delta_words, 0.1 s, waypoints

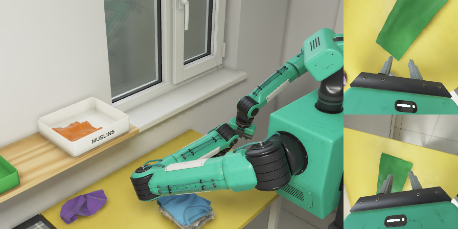R 280 1032 1554, -15 98 12, 92 18 -35, 46. L 153 1038 1382, -23 94 24, 90 30 -32, 46. Base. Camera 1907, 0 49 87, 100 0 0

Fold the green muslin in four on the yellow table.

R left 58 up 9 away 23 tipnear 4 ccw 20 tipright 9 L right 17 up 7 away 27 tipaway 2 ccw 20 tipright 7 B500500500
